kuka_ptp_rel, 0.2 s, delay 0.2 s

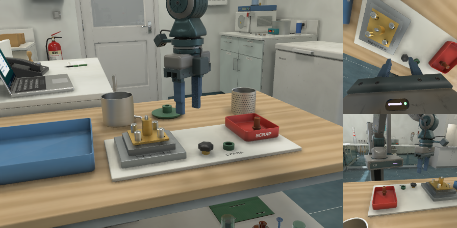R joints 9 38 29 95 -22 53 11, 590 107 127, 0 0 -100, 30 -95 0, 48. Torso joints 553. Base. Camera 24 495 333, 81 -49 -31, -53 -85 -3

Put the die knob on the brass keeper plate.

PTP_REL {A1 1.29, A2 1.41, A3 0.60, A4 2.08, A5 -2.62, A6 -2.59, A7 -5.46}
